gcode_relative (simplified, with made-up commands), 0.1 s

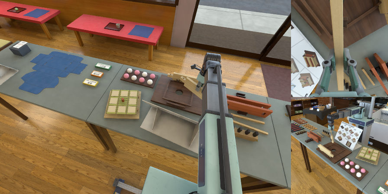R 721 64 182, 0 0 -100, 85 -53 0, 15. Base. Camera 25 195 886, 57 20 -79, 33 -94 0

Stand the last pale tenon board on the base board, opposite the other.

G91 G1 X-11.4 Y20.3 Z-10.6 A-0.1 B-0.1 C6.6 S0.0
